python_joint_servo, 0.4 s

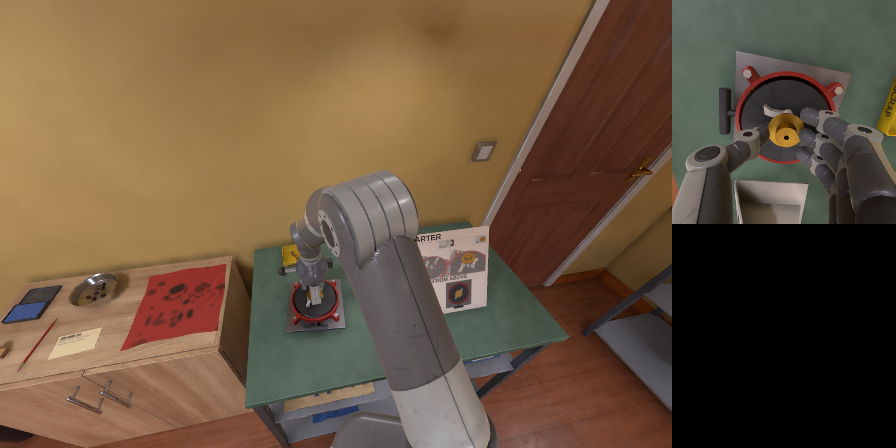R joints -39 38 -6 102 -7 47 -1, 515 313 93, 1 0 -100, 94 33 1, 39, tips 0 -32 176, 30 30 178, 0 30 178, -30 30 178. Torso joints 794. Base. Camera 23 169 851, 74 10 -66, 14 -99 0
arm.servo_j([-0.688, 0.655, -0.106, 1.785, -0.119, 0.817, -0.022])
arm.gripper.move(0.039)
arm.move_thumb(0.000, -0.032, 0.176)
arm.move_index(0.030, 0.030, 0.178)
arm.move_middle(0.000, 0.030, 0.178)
arm.move_ring(-0.030, 0.030, 0.178)
torso.move(0.794)
base.move(0.000, 0.000, 0.000)

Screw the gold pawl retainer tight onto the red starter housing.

arm.servo_j([-0.494, 0.659, 0.127, 1.779, -0.326, 0.827, -0.776])
arm.move_thumb(0.000, -0.031, 0.176)
arm.move_index(0.030, 0.029, 0.178)
arm.move_ring(-0.030, 0.029, 0.177)
